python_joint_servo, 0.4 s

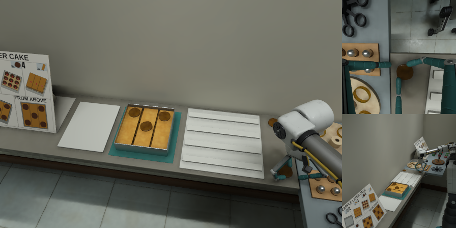R joints 108 86 -115 113 81 -85 -30, 443 -553 801, -8 -12 -99, 53 84 -14, 46, tips 0 -29 175, 26 14 175, -26 14 175. Torso joints 278. Base. Camera 8 -210 1610, 64 9 -77, 11 -99 -2
arm.servo_j([1.883, 1.499, -2.003, 1.967, 1.420, -1.487, -0.523])
arm.gripper.move(0.046)
arm.move_thumb(0.000, -0.029, 0.175)
arm.move_index(0.026, 0.014, 0.175)
arm.move_middle(-0.026, 0.014, 0.175)
torso.move(0.278)
base.move(0.000, 0.000, 0.000)

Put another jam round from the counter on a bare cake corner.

arm.servo_j([1.892, 1.498, -1.993, 1.978, 1.428, -1.506, -0.513])
arm.gripper.move(0.042)
arm.move_thumb(0.000, -0.028, 0.174)
arm.move_index(0.023, 0.014, 0.173)
arm.move_middle(-0.023, 0.014, 0.173)
